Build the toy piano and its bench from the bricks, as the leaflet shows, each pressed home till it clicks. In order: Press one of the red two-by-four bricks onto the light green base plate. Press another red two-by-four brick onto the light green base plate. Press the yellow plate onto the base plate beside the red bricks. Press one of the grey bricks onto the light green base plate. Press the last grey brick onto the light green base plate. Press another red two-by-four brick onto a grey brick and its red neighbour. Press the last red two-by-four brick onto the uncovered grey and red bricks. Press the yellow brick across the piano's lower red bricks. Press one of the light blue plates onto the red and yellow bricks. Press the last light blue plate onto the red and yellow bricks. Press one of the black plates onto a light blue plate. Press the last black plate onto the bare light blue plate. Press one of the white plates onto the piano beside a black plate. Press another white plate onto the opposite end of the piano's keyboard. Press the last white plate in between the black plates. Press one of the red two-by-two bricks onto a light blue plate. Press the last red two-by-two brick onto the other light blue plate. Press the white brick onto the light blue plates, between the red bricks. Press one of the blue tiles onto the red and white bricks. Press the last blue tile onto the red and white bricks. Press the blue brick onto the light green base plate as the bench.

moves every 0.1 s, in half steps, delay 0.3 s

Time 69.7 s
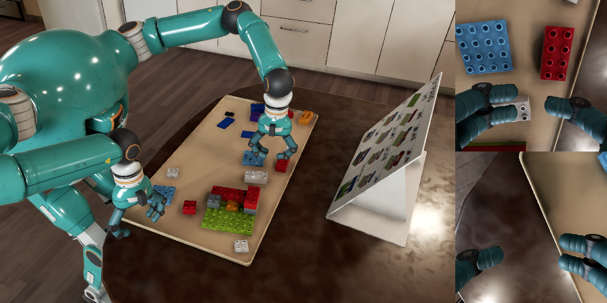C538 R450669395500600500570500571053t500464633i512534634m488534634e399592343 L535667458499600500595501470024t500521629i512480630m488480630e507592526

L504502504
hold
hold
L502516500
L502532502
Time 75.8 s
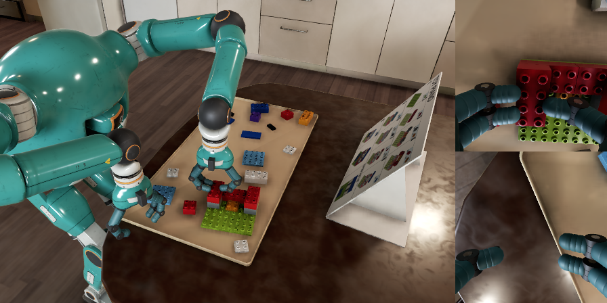C538 R450669395500600500570500571053t500464633i512534634m488534634e399592343 L493669425499600500598501480021t500520628i512482628m488482628e501588496

L502480504t500502501
L519480524500502500500t500502502i500498502m500498502
L535486546500504500500i500498501m500498501
L550496565500506500500
L557502578500506500500e519496576
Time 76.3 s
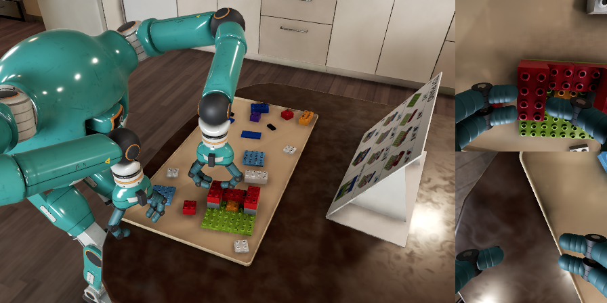C538 R450669395500600500570500571053t500464633i512534634m488534634e399592343 L495666427499600500598501480026t500522628i512480629m488480630e501586499

L562502584500506500500e515496581
L562502586500506500500e511500581
L562506586502506500500e507502578
L564504583502506500500
L564502583500508500500
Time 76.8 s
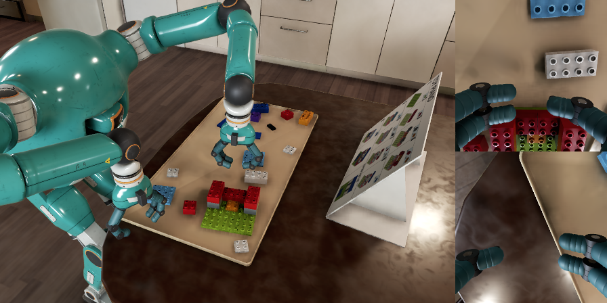C538 R450669395500600500570500571053t500464633i512534634m488534634e399592343 L508665445499600500597501475028t500523629i512478630m488478630e505585515

L562504586500508500500
L562504584500506500500
L562504584500506500500
L562504584502506500500e490506551
L562504584502506498500e489504546
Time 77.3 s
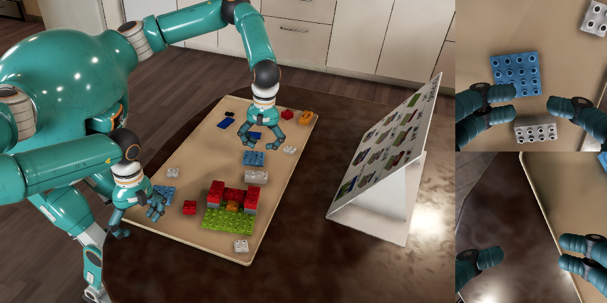C538 R450669395500600500570500571053t500464633i512534634m488534634e399592343 L528666471499600500595501468028t500523629i512478630m488478630e505588540

L564502583500506498500e489506544
L562502584500506500500e490508537
L562504584500506500500
L562504584500506500500
L561504582500508498500
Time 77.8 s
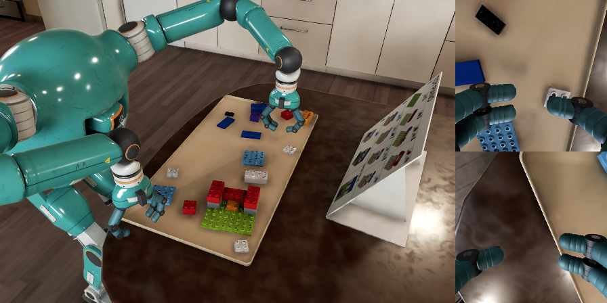C538 R450669395500600500570500571053t500465633i512534634m488534634e399592343 L545667494499600500593501462028t500523629i512478630m488478630e502590553

L561504580500508498500
L554502572
L545502561502504500500
L533502545502504500500
L523500530
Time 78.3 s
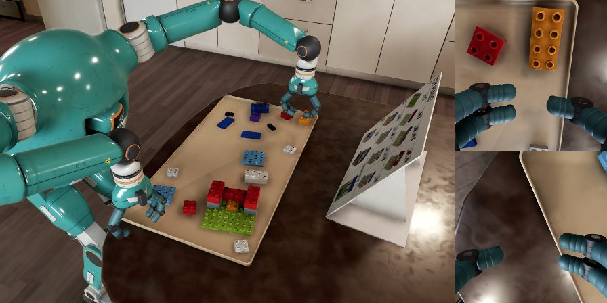C538 R450669395500600500570500571053t500464633i512534634m488534634e399592343 L562668517500600500590500457028t500523629i512478630m488478630e501594558

L512500515500502498500
hold
hold
hold
L502518498t500499500
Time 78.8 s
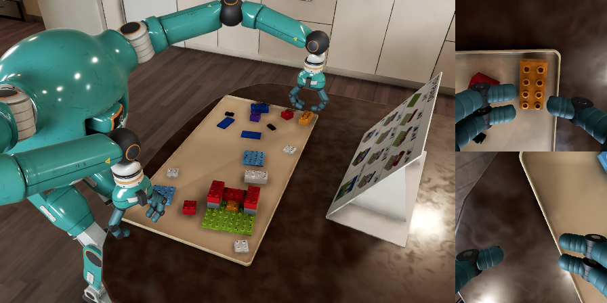C538 R450669395500600500570500571053t500464633i512534634m488534634e399592343 L567668524500600500589500454028t500523629i512478630m488478630e502596558

L502534500t500496499i500501500m500502500
L502532500t500498500i500502500e505506491
L502520500t500497499
L500508500t500495498i500504499m500504499
Lt500493497i500505498m500505498
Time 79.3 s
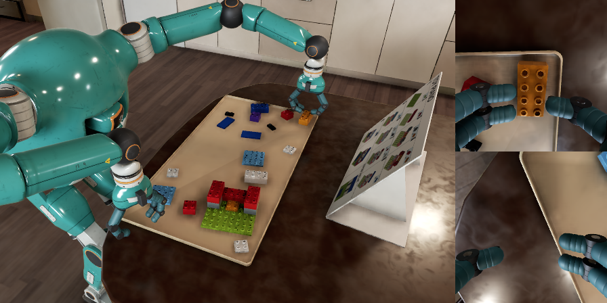C538 R450669395500600500570500571053t500464633i512534634m488534634e399592343 L568674524500600500589500454025t500521629i512479630m488479630e503598557

L500500500t500502501i500500501m500500501
Lt500504502i500498501m500498501
hold
R500500502500498500500 Lt500498501i500503501m500503501
R502500514500492500500 L500502500t500495500i500505500m500505500
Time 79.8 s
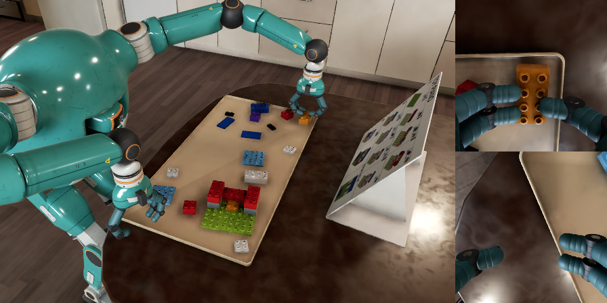C538 R450669395500600500570500571053t500464633i512534634m488534634e399592343 L568675524500600500589500454020t500519629i512481630m488482630e503598557

R503500530500484500500 Lt500494500i500505500
R507500545500476500500e544494515 L500504500t500501500i500501500m500501500
R508500557500470500500 Lt500498498i500502498m500502498
R507500564500468500500 Lt500496497i500504498m500504498
R508500568500466500500 L500500500t500495497i500504498m500505498
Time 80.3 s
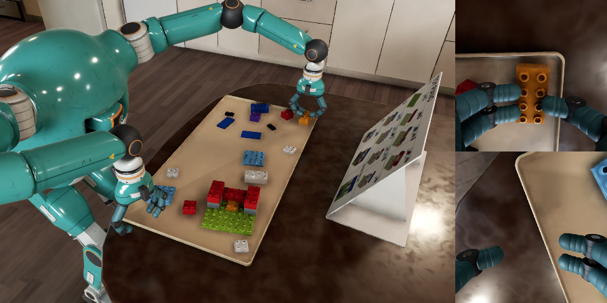C538 R451669401500600500561500579053t500464633i512534634m488534634e405591345 L568675524500600500589500455018t500518630i512483631m488483631e503598557

R508500568500466500500 L500492500
R507500566500466500500 L500484498
R507500564502466500500e556498536 L493474489500504500500
R507500562502468500500e555498542 L483466474500510500500
R506500550500476500500e544498533 L470470451500518500500
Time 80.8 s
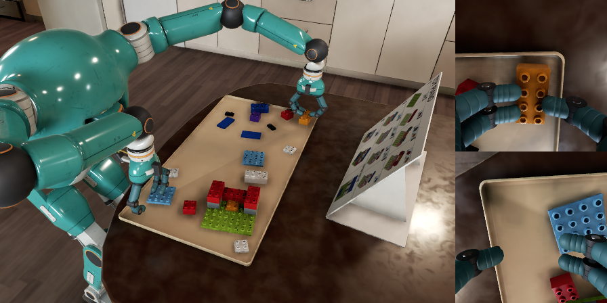C538 R453669419500600499533501594053t500464633i512534634m488534634e423592353 L568673523500600500589500455018t500518630i512483631m488483631e503597557

R504500536500482500500 L458482432500526500500
R504500518500490500500 L451488419500530500500
L446492415500532502500
R500500500 L444492414500534502500
L446492413500534500500
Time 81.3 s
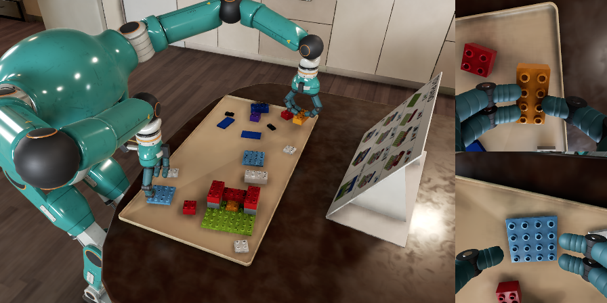C538 R454669431500600500512500599053t500464633i512534634m488534634e434591362 L558667509501600500579500438018t500518630i512483631m488483631e502593556

L446492413500534500500e508484463
L446492415500532500500
L446492413500532500500
L444492412498534502500
L446492413498534502500
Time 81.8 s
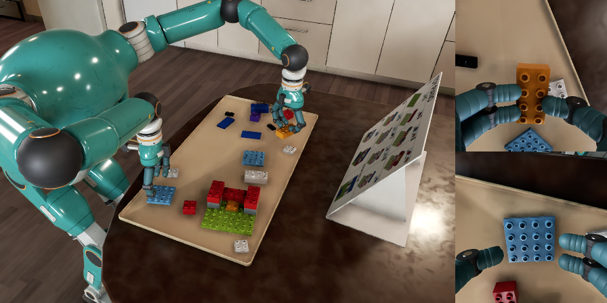C538 R454669431500600500513500599053t500464633i512534634m488534634e434592362 L543665485500600501555500417018t500518630i512483631m488483631e504590547

L446492415500532500500
L446492415500532500500
L446492415500532500500e502492431
L446492413500534500500e498490430
L446492413500534500500
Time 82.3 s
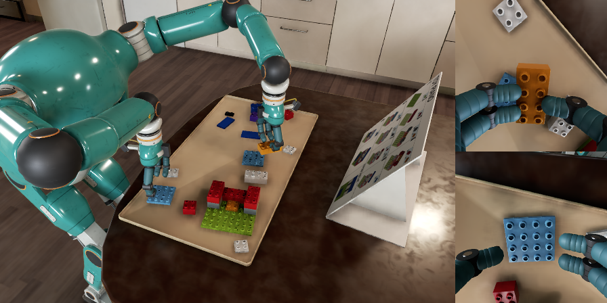C538 R454669431500600500513500599053t500464633i512534634m488534634e434591362 L528663461500600500526500404018t500518630i512483631m488483631e507589532

L446492415500532500500
L446492415498532500500
L453496425498528500500
L461500438500524500500
L471502455500518500500
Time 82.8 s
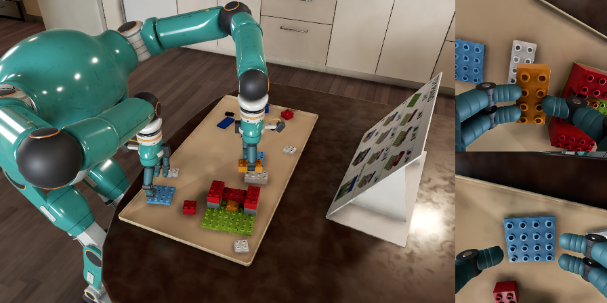C538 R454669431500600500513500599053t500464633i512534634m488534634e434591362 L513660438500600500495500400018t500518630i512483631m488483631e505589511

L480506468498512500500
L490506483498506500500
hold
hold
hold
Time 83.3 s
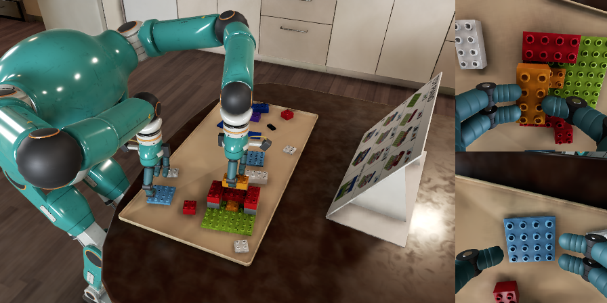C538 R454669431500600500513500599053t500464633i512534634m488534634e434591362 L505661426500600500480500402018t500519630i512483631m488483631e503590501

L502508502503500506500
L502514502503500512500
L502512500
L502508500
L502504500
hold
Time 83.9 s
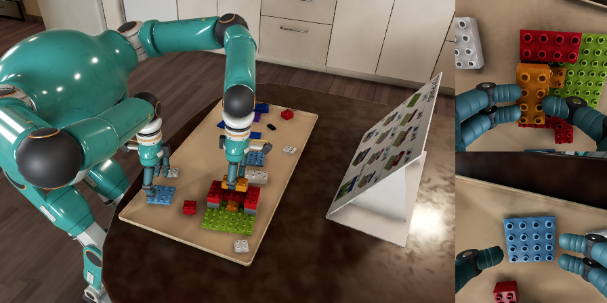C538 R454669431500600500513500599053t500464633i512534634m488534634e434591362 L506663426495600501480500402018t500519630i512483631m488483631e503593500

L502502500500500496500
L500502500499500492500
L498506500e498492504
L500510500500500496500e498494498
L500514500
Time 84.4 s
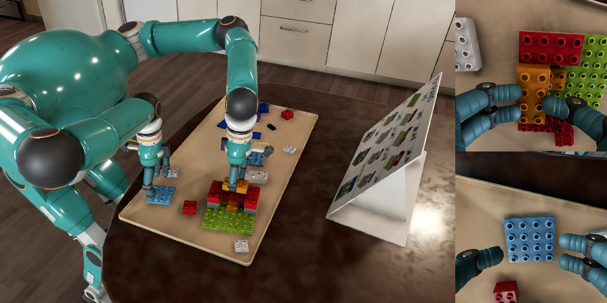C538 R454669431500600500513500599053t500464633i512534634m488534634e434591362 L506664426497600501480500402018t500519630i512483631m488483631e503593500

L500514500
L500512500
L500510500
hold
hold
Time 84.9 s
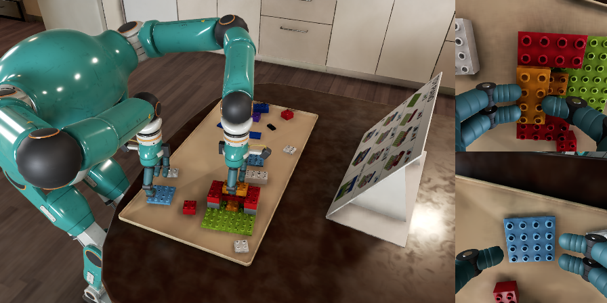C538 R454669431500600500513500599053t500464633i512534634m488534634e434591362 L506667426499600501480500402018t500518630i512483631m488483631e503593499

L500514500
L500526500
L500532500
L500538500
L500536500
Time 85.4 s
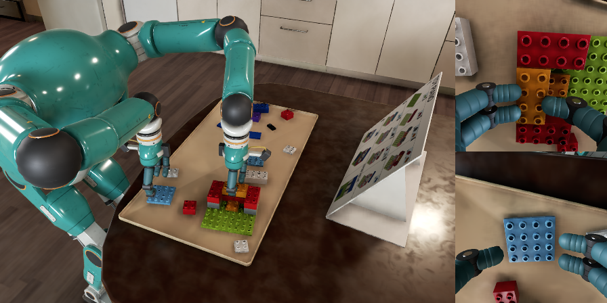C538 R454669431500600500513500599053t500464633i512534634m488534634e434591362 L506668426500600500480500402019t500519629i512483630m488483630e503594499

hold
hold
R502524498 L500518502t500497500i500503500m500503500
R500544496 L500504502t500500501i500501500m500501500
R500538496 L500500500t500502500i500498500m500499500
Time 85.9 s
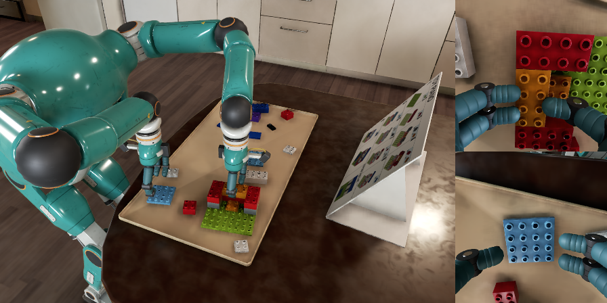C538 R454669431500600500513500599053t500464633i512534634m488534634e434592362 L506669426500600500480500402019t500519628i512482629m488482629e503594499

R500520500 L500500500t500503500i500497500m500497500
L500498500
L500494500m500498500
R502500500 L500486500
L500480504t500501501i500499501m500499501
